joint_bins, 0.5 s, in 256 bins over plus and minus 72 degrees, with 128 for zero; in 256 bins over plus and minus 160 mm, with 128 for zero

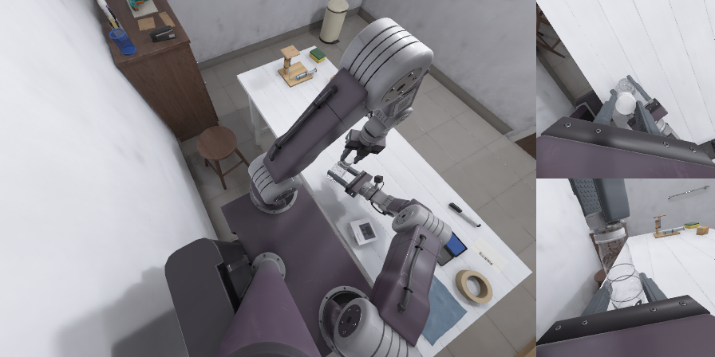R joints -20 93 62 90 73 26, 402 202 76, -21 94 -26, 98 22 0, 59. L joints 0 29 115 1 37 48, 405 185 197, 0 -1 -100, 75 -66 0, 40. Torso joints 690. Camera -31 50 826, 17 32 -93, 88 -48 0

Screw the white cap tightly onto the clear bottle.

128 128 128 128 128 128 114 128 128 128 128 128 26 70 128
